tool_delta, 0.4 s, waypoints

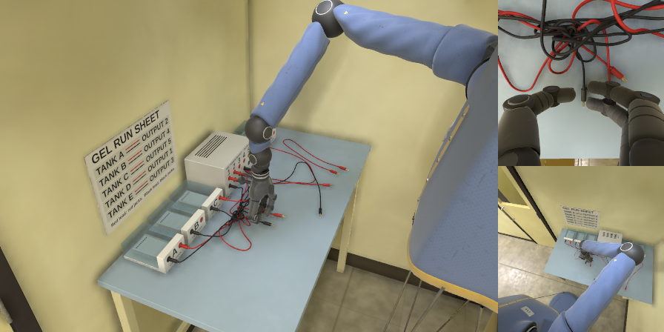R 24 978 1134, 1 100 0, 49 0 87, 17, tips 0 -20 158, 15 19 160, -15 19 160. Base. Camera 1016, -1 55 83, 100 2 0

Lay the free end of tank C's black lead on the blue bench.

R500505536501501489501i500500500m500500501
